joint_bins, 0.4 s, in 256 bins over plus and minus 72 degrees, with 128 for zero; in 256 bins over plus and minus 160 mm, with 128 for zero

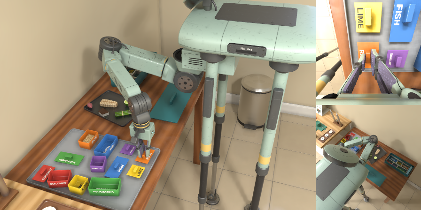R joints -1 106 -87 139 -77 80 50, 321 298 31, 0 0 -100, 100 0 0, 13. Torso joints 564. Base. Camera -110 1132 961, 32 -74 -60, -93 -36 -5

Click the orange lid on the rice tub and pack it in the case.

128 128 128 128 128 128 128 0 128 128 128 128
